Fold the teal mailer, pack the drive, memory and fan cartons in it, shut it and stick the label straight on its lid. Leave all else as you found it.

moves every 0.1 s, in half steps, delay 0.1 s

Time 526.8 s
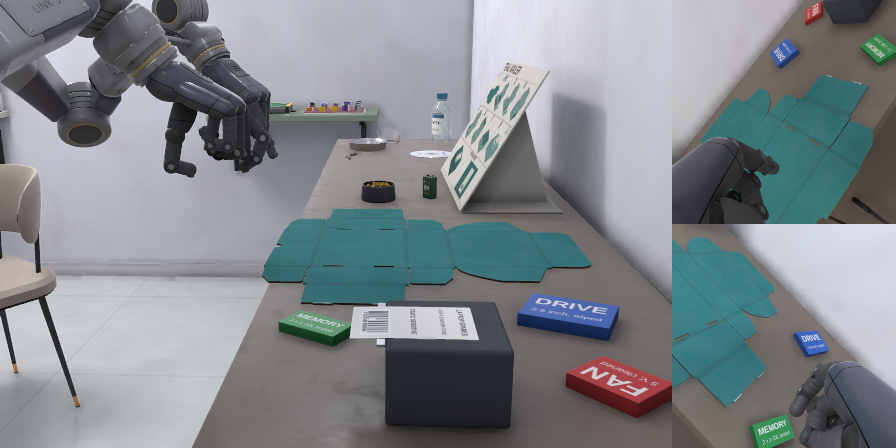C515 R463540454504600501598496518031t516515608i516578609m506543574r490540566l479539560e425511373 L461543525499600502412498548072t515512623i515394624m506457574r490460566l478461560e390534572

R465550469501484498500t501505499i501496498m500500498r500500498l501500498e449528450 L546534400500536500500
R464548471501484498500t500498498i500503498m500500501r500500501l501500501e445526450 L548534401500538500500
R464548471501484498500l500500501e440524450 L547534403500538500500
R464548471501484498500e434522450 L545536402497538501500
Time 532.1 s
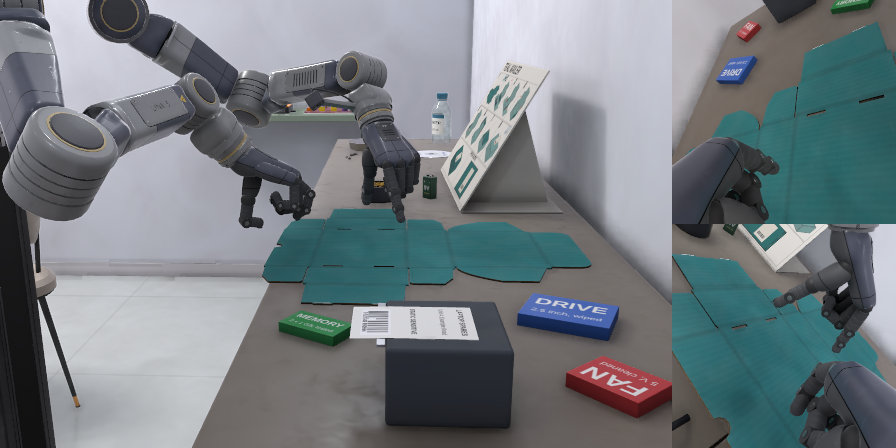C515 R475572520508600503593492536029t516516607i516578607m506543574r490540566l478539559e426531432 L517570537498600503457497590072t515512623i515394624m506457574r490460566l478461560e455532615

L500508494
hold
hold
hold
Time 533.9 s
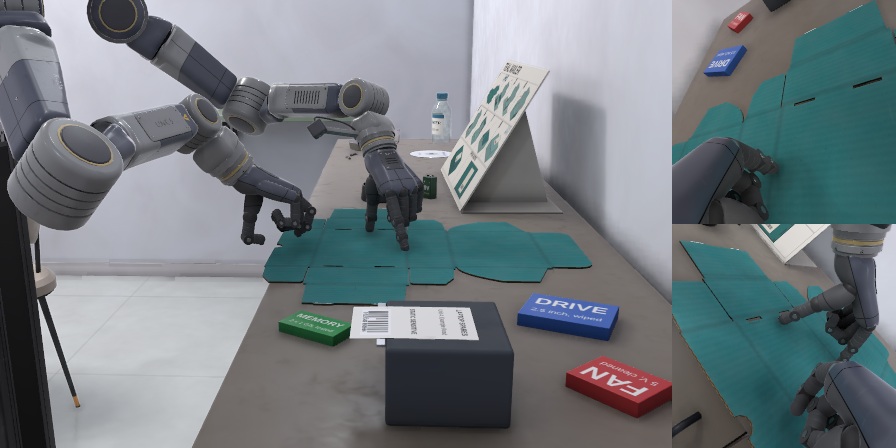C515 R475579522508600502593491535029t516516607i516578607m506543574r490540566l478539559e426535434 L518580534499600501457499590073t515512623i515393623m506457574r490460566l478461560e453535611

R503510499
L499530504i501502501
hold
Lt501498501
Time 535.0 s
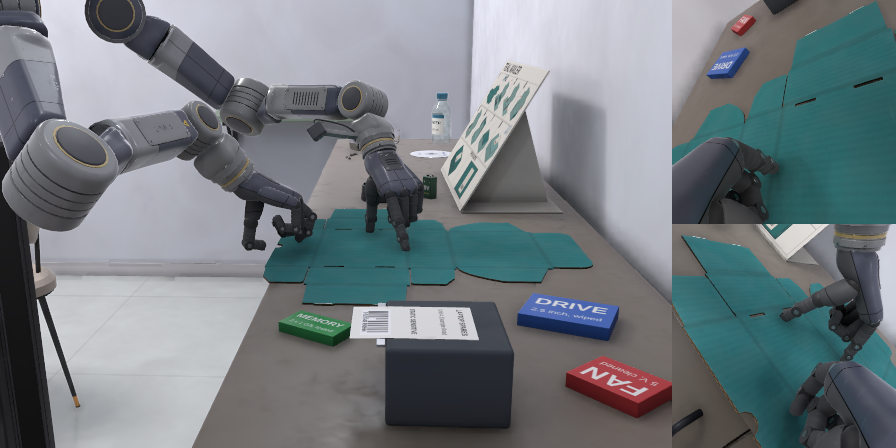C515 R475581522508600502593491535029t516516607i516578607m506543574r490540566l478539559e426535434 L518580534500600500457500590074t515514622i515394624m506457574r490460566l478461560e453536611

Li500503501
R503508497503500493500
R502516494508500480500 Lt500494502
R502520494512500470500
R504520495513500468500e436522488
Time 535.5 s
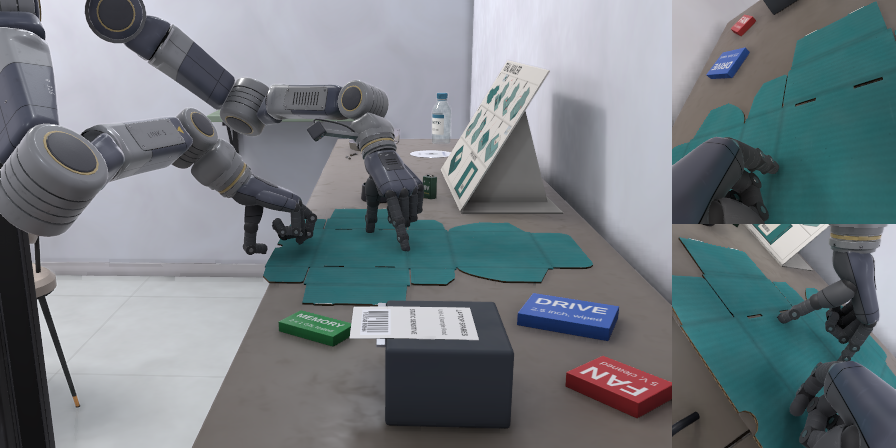C515 R476582521516599505592484535029t516516607i516578607m506543574r490540566l478539559e421537433 L518580534500600500457500590074t515514623i515394623m506457574r490460566l478461560e453536611

R510518497510500474500e451516493 Lt500494502
R519510497507500481500
R520498497504500489500 Lt500494502i500504502
R515486500
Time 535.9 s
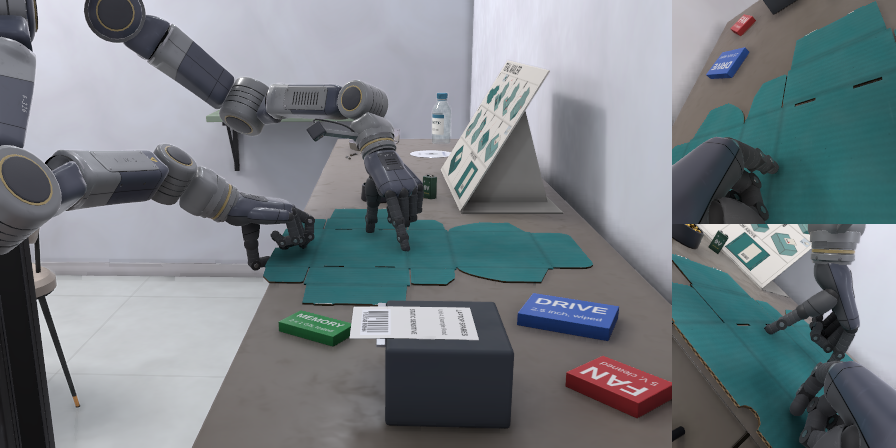C515 R479585521535593513587463533029t516516607i516578607m506543574r490540566l478539559e410541432 L518580534500600500457500590073t515513623i515393623m506457574r490460566l478461560e453536611

R511480500 Lt500493502
R511480500499500502500
R516478498498502506500 L496530505
R520474497496506509500 Li501504501
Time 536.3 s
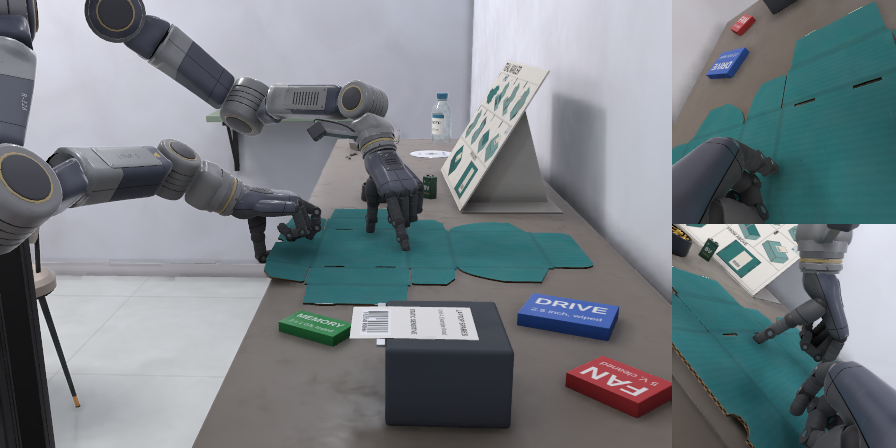C515 R481581520536592513587462532030t516515607i516578607m506543574r490540566l478539559e411540431 L518580534500600500457500590073t515513623i514394624m506457574r490460566l478461560e453536611

R523470496499512513500
R526468493506518517500t499502499 Li503504502
R531470493514522519500 Lt501492502
R533476492520524519500
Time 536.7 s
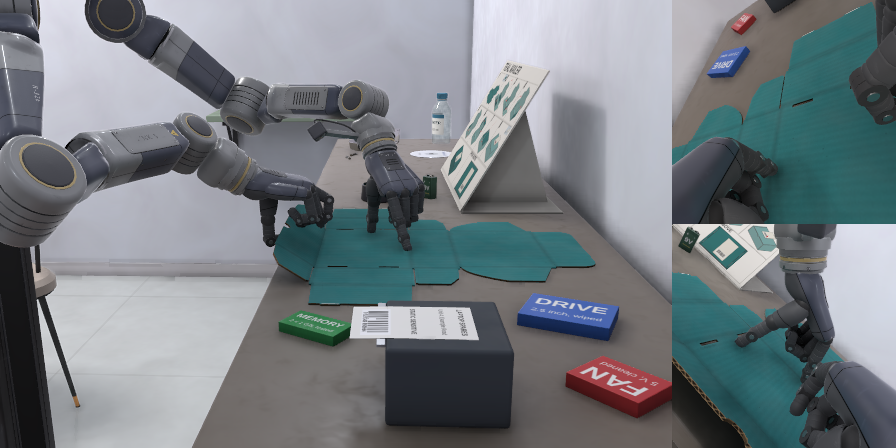C515 R485575519528595512592470524031t517514608i516578607m506543574r490540566l478539559e418539433 L518580534500600501456500590073t514513623i513394623m506457574r490460566l478461560e453535611

R537484489522524520500t499503498e520498510 Li503505502
R539488488521524517500e518498509 Li504505502
R543494489523524513500e511504511
R546502488526522510500t499502499 Lt501493502i504507503
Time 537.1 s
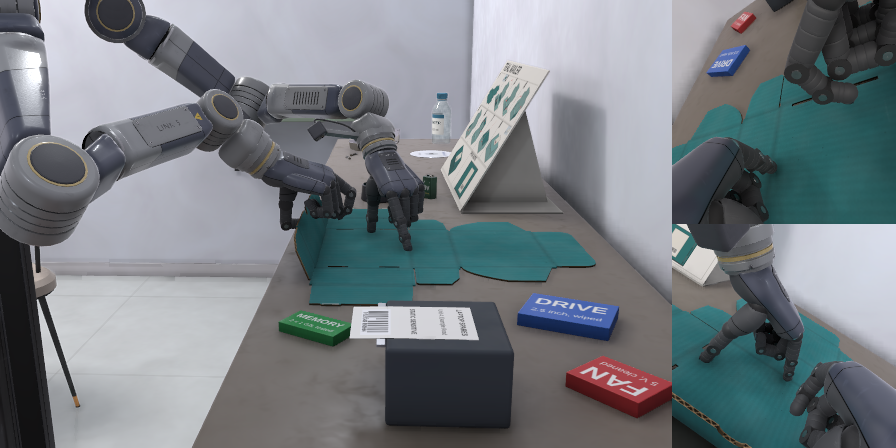C515 R492571518518596523598481503030t516516607i516578607m506543574r490540566l478539559e421539435 L518580534500600501456499590073t515512623i514392623m506457574r490460566l478461560e454535611

R548510487525518508500 Lt501493502
R552518488518512503500 Li504508503
R550526492511506500500t499501499 Li504508503
R541528495 Lt501494501i504509503
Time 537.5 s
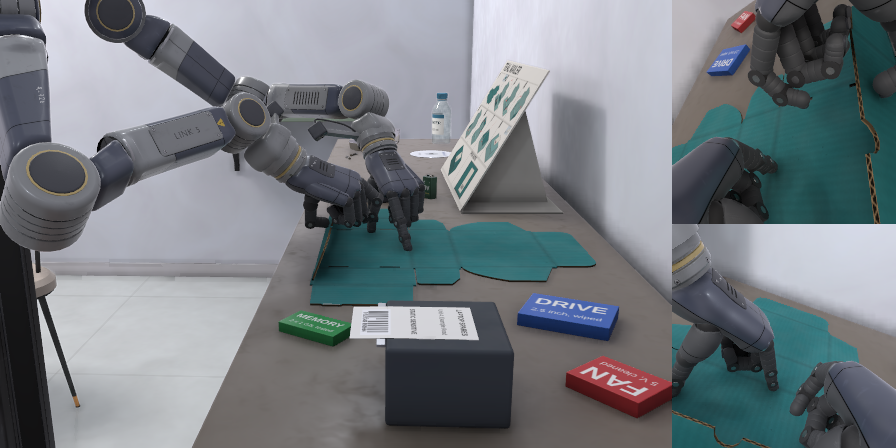C515 R502572516516592537598487488029t516517607i516578607m506543574r490540566l478539559e421542438 L518580534500600501456499590072t515512623i514392623m506457574r490460566l478461560e454535611

R519518497503502499500 Lt501495501
R496502499e498496495 Lt501496501
R478492500496500500500 Lt501496501i505510504
R464486503489496500500
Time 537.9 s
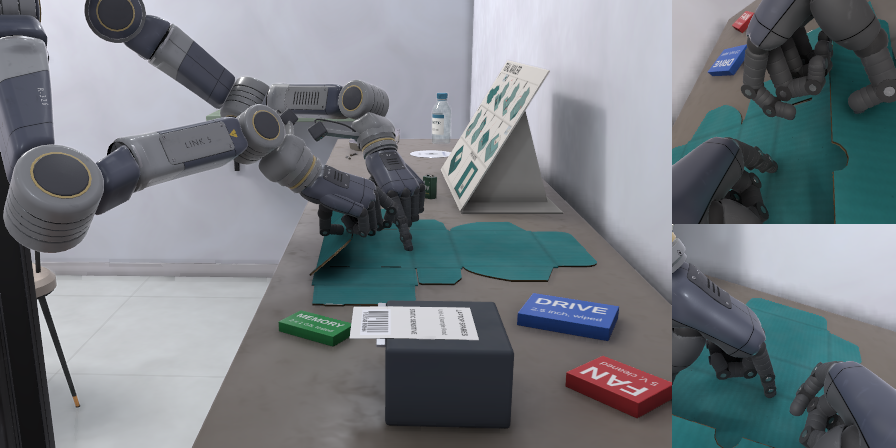C515 R506573516517590539598487487029t516517606i516578607m506543574r490540566l478539559e421542439 L519580534500600501456499590073t515512623i515392623m506457574r490460566l478461560e454535611

R455488506484490498500t499499500 L490530503503502503500i504510504
R456494508480486496500 Li504510504
R460500510479484494500t499498500e511486489
R463506511480482492500e507486488 Li504511504
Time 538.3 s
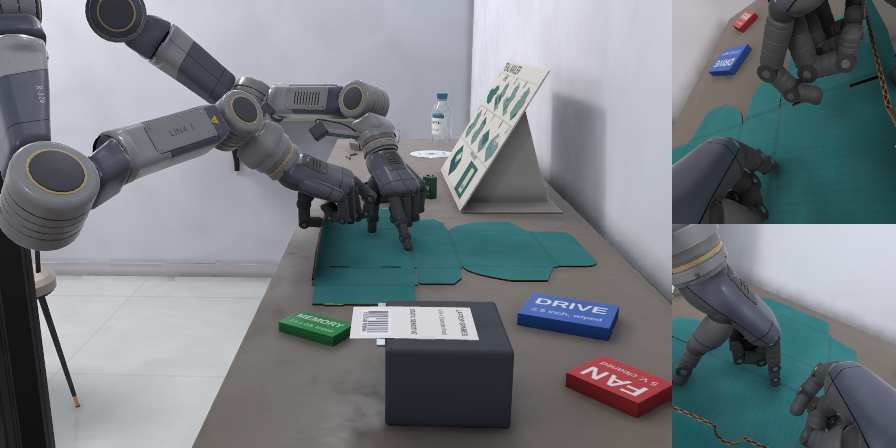C515 R497570517516594530599484495029t515517606i516578607m506543574r490540566l478539559e420541437 L519580534500600501456499590072t516512623i515393623m506457574r490460566l478461560e453535611

R471508508480484490500t500499500e504488491 Lt500495501
R476506506485486490500t501500500 Li503510503
R483504504491490494500
R492504503496496499500t501500500
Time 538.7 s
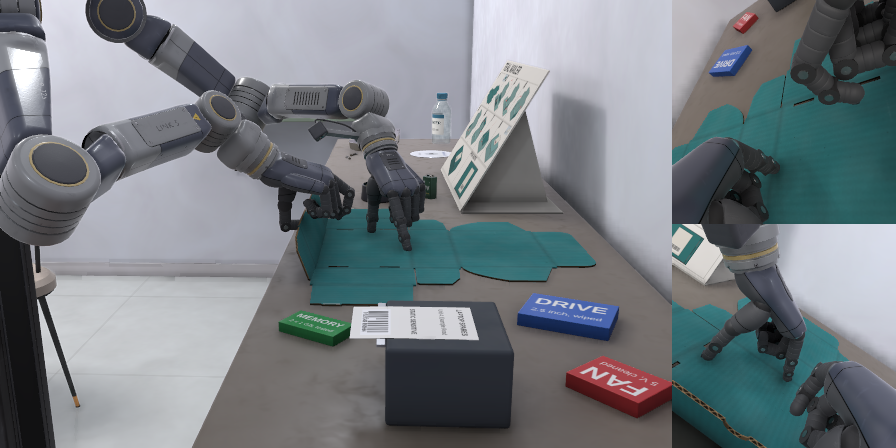C515 R490571518521596518597477509029t515516607i516578607m506543574r490540566l478539559e421539435 L519580534500600500456500590072t516513623i516394624m506457574r490460566l478461560e453535611

R499504502
hold
Lt499496501i502512504
hold
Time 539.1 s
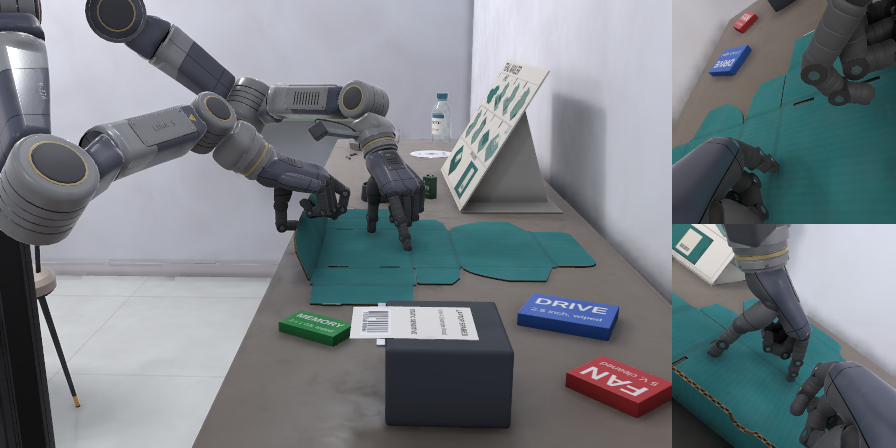C515 R490571518521596517597477511029t516516607i516578607m506543574r490540566l478539559e421539435 L519580534500600501456500590072t516512623i516393623m506457574r490460566l478461560e453535611

hold
hold
Li502511503
hold
hold
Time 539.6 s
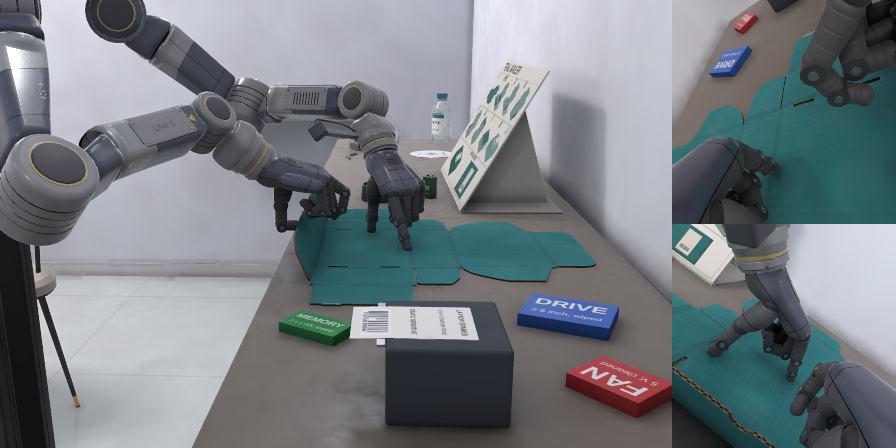C515 R490571518521596517597477511029t516516607i516578607m506543574r490540566l478539559e421539435 L519580534501600500456500590073t515513622i515394624m506457574r490460566l478461560e453536611

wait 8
Li502512503
Li502513503
Li502514504
hold
hold
hold
hold
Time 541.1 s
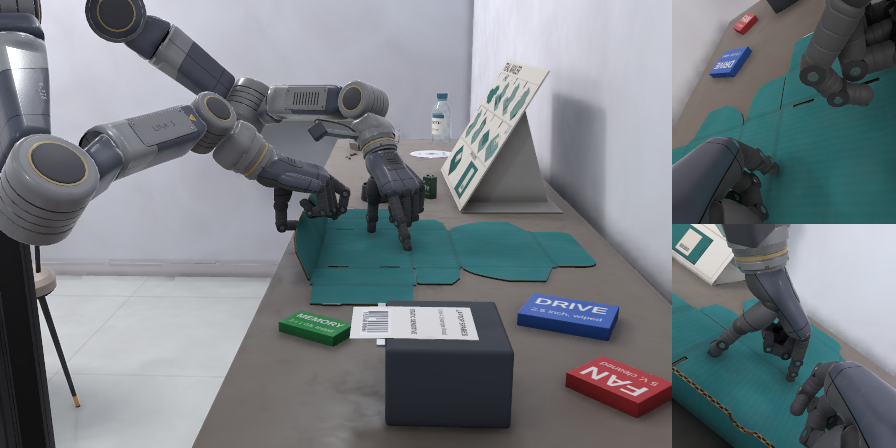C515 R490571518521596517597477511029t516516607i516578607m506543574r490540566l478539559e421539435 L518580534500600500456500590073t515513622i515394624m506457574r490460566l478461560e453536611

hold
hold
Lt500494501
hold
hold
hold
hold
Lt501495501
hold
hold
Lt500494502
hold
hold
Lt501494501
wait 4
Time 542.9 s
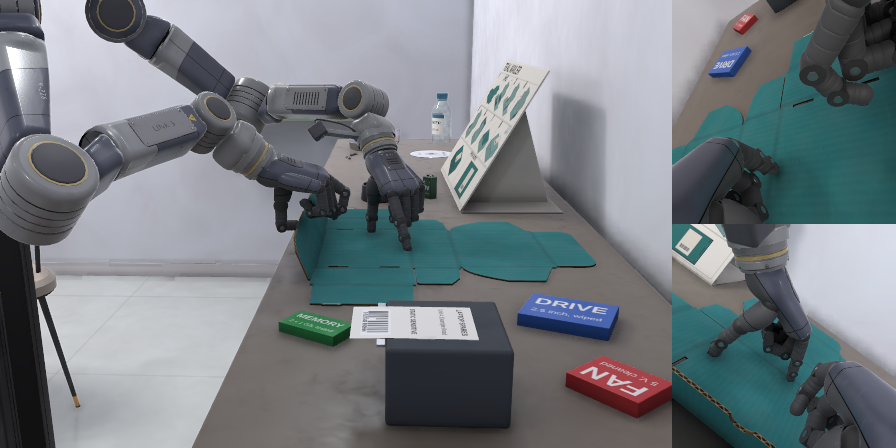C515 R490571518521596517597477511029t516516607i516578607m506543574r490540566l478539559e421539435 L519580534500600500456500590073t515513622i515394624m506457574r490460566l478461560e453536611

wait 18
Lt500495501
hold
hold
Li503514503
hold
hold
Li503515504
hold
hold
hold
Li502515504
hold
hold
hold
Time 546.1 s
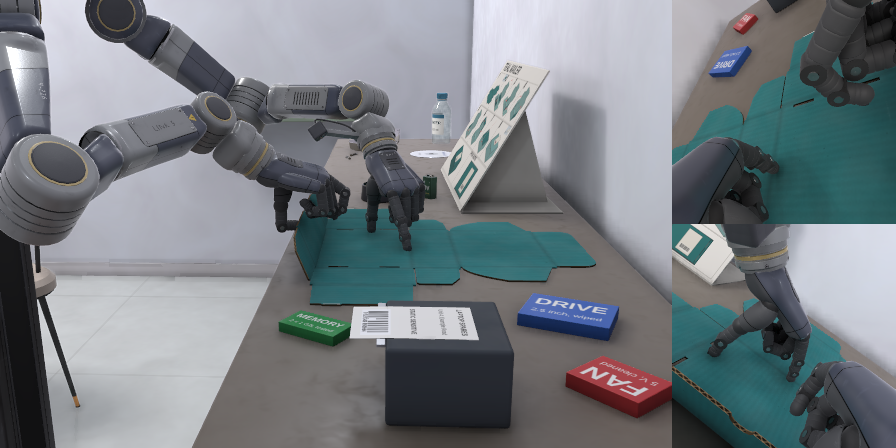C515 R490571518521596517597477511029t516516607i516578607m506543574r490540566l478539559e421539435 L518580534500600500456500590073t515513622i515394623m506457574r490460566l478461560e453536611

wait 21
Li501515504
hold
hold
hold
hold
hold
hold
hold
hold
R482492480506506502500t499495507i499506510 Li502515504
R465482458513512505500t499491514i499510518
R454478437521518506500t499489515
R458480421527522508500e398480449
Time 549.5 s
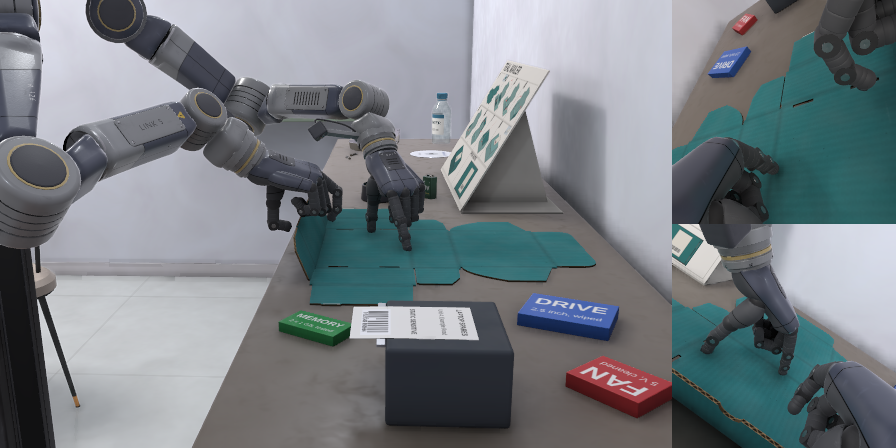C515 R486569514521596521597478506038t515511615i515586619m506543574r490540566l478539559e414539431 L518580534500600500456500590073t515513622i515394624m506457574r490460566l478461560e453536611

R488498411529524509500t502496504i500502501e408470455
R523520410529522509500t502500501
R538528425524518510500t501499500 Li503514504
R537524446517514507500t499499500
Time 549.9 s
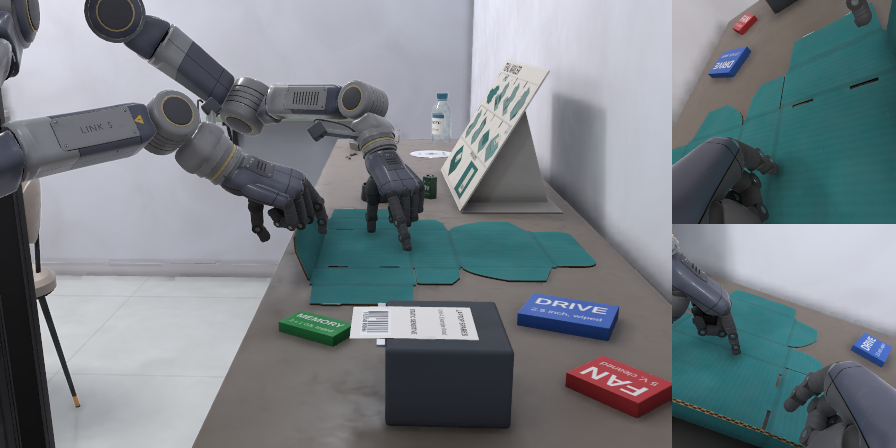C515 R483568496520591537598485485048t517504624i515590625m506543574r490540566l478539559e394535423 L518580534500600500456500590073t514513622i515394623m506457574r490460566l478461560e453536611

R523514470507508503500t498499500
hold
hold
R499504502 Lt501495501
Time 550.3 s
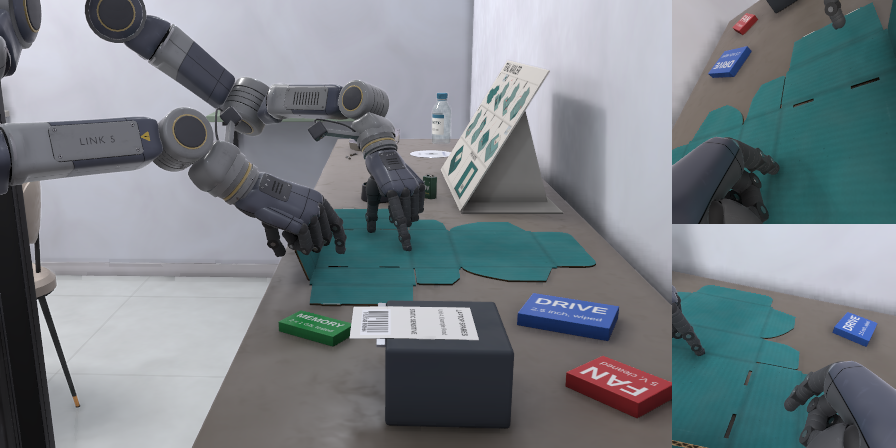C515 R488570488520588543597489477049t515503624i515591625m506543574r490540566l478539559e392533421 L519580534500600500456500590073t515513622i515394624m506457574r490460566l478461560e453536611

hold
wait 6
R502502501
R512498498
R524492494
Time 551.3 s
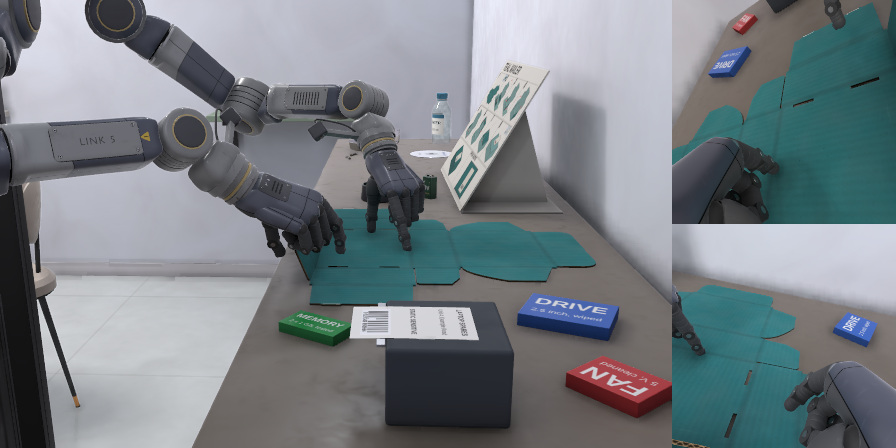C515 R488571488520588543597489477049t515503624i515591625m506543574r490540566l478539559e392533421 L518580534500600500456500590073t515513622i515394624m506457574r490460566l478461560e453536611

R537488489
R544486487501502498500
R546488492502506490500e525502503
R548492500502508484500
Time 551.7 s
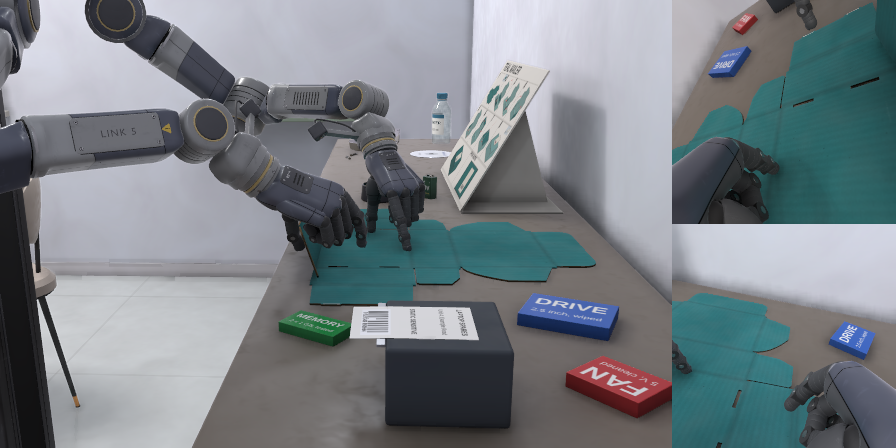C515 R497567486521588543596488477050t515502624i515591625m506543574r490540566l478539559e398531420 L519580534500600500456500590073t515513622i515394624m506457574r490460566l478461560e453536611

R545492511502510479500
R537490526503512477500
R522488537502508479500
R510488545498502482500t502503501
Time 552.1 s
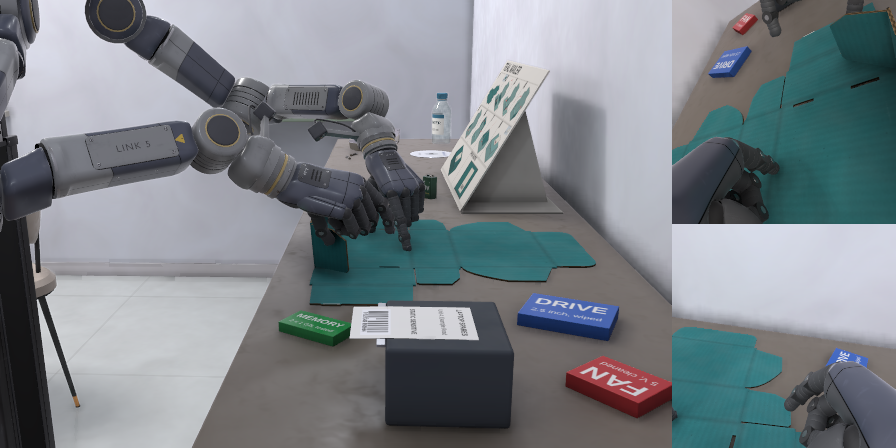C515 R506565490538582543592474469051t513501624i515591625m506543574r490540566l478539559e400540427 L519580534500600500456500590073t515513622i515394624m506457574r490460566l478461560e453536611

R500490549499492487500t503503501
R491494550499484491500e511498500
R485500550500478496500t503502500
R482504546501476498500t503501500
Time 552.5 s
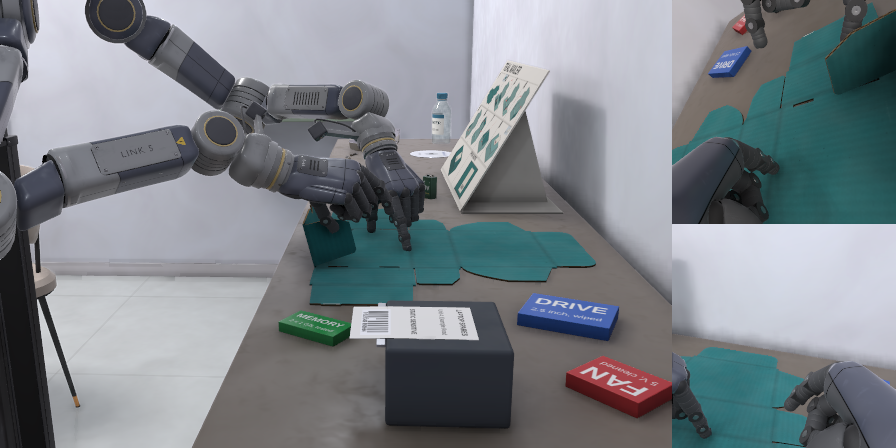C515 R505562500541579545591466477048t514504625i515591625m506543574r490540566l478539559e401545433 L519580534500600500456500590073t515513622i515394624m506457574r490460566l478461560e453536611

R477508542502478501500t503500500
R471512536500482500500t502499500
R471514529500490500500t501498500
R478512517
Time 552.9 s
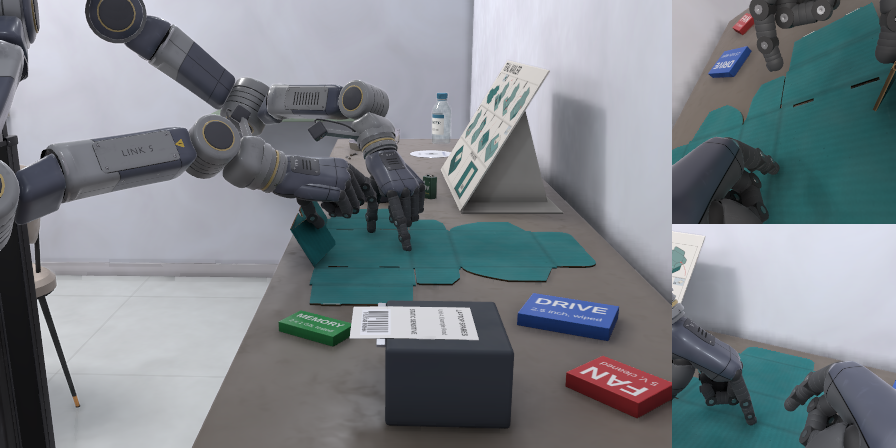C515 R499563509534579551593465491047t516505625i515591625m506543574r490540566l478539559e402542430 L519580534500600500456500590073t515513622i515394624m506457574r490460566l478461560e453536611

R497504503t500497499 Lt500495501
R515496489500502500500
R526494474500508500500
R529494466500514500500t500498500
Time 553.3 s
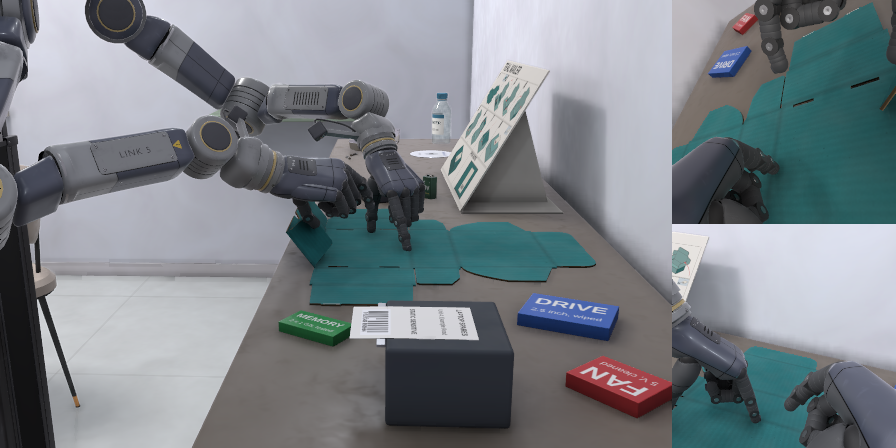C515 R500563509535579551593465490049t516503624i515591625m506543574r490540566l478539559e401543430 L519580534500600500456500590073t515513622i515394624m506457574r490460566l478461560e453536611

R526496461500520500500e499508508
R521498457500524500500t499499500e492516514
R513502451500524504500t499501500e487512510
R504504452502520507500e489502500 Li501514503
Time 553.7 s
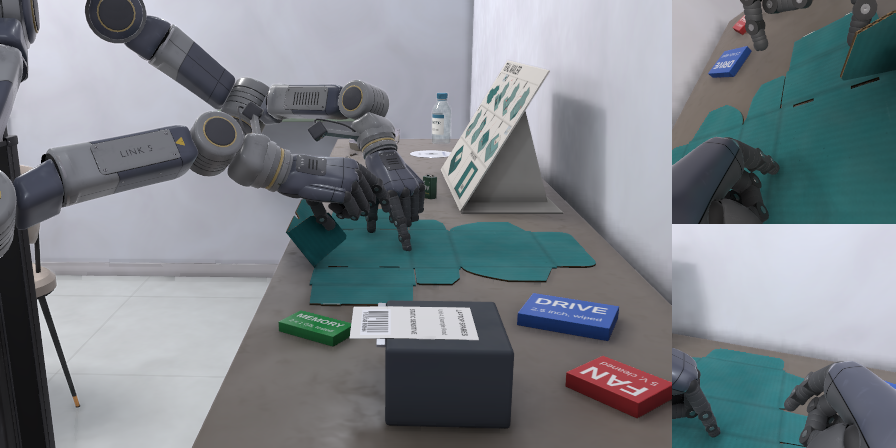C515 R505562499542579545591466476050t516502624i515591625m506543574r490540566l478539559e401545432 L518580534500600500456500590073t515513622i515394624m506457574r490460566l478461560e453536611

R498502461501512509500
R495502468499506508500
R496502483500502506500
Li502515504
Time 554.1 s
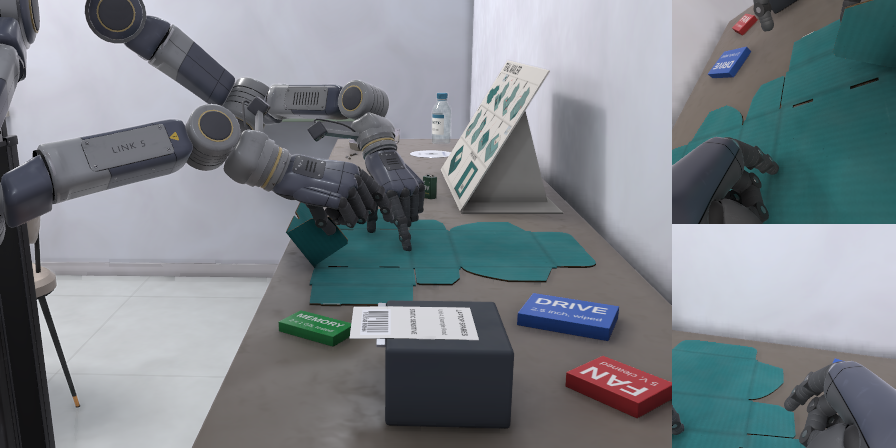C515 R505562491541581542590471468049t515502624i515591625m506543574r490540566l478539559e399544431 L518580534500600500456500590073t515513622i515394623m506457574r490460566l478461560e453536611

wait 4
Lt501495501
R502504501 Li503514504
hold
R500504500
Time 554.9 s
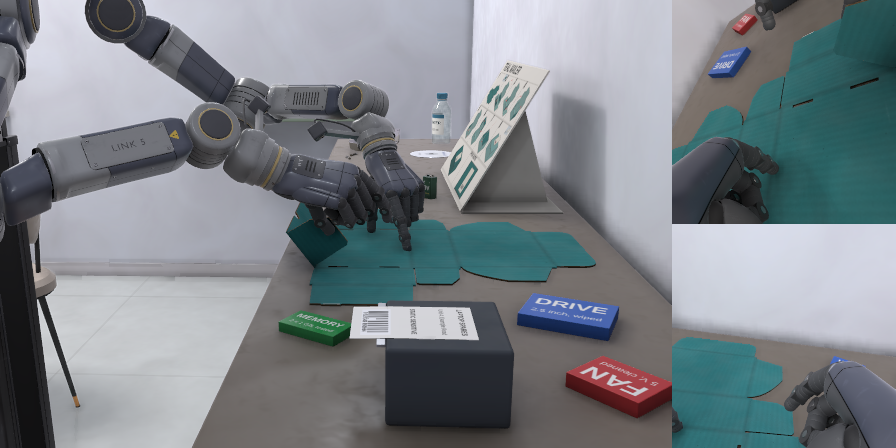C515 R505562491540582542591472468049t515502624i515591625m506543574r490540566l478539559e399543430 L518580534500600500456500590073t515513622i515394623m506457574r490460566l478461560e453536611

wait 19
Li502515503
hold
Li502515504
hold
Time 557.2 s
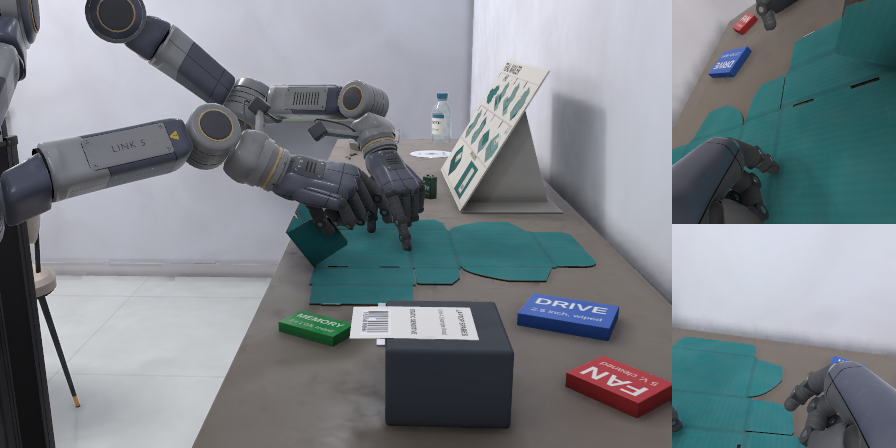C515 R505562491540582542591472468049t515502624i515591625m506543574r490540566l478539559e399543430 L519580534500600500456500590073t515513622i515394623m506457574r490460566l478461560e453536611

hold
hold
hold
hold
hold
hold
hold
hold
hold
hold
hold
Li501514503
hold
hold
hold
Li502515504
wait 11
Lt502495501
hold
Li503515504
hold
hold
hold
